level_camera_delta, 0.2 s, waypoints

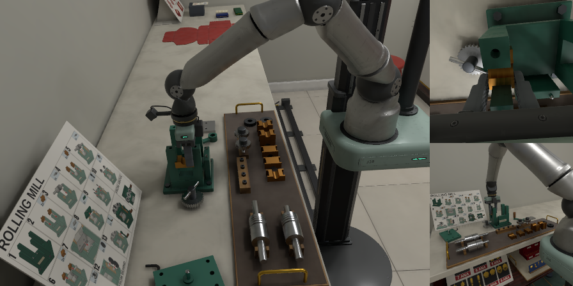R -110 602 823, 0 100 -1, -1 1 100, 33. Base. Camera 718, -4 56 83, 100 7 0

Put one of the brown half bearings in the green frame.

R500519500500500500490 B500500500
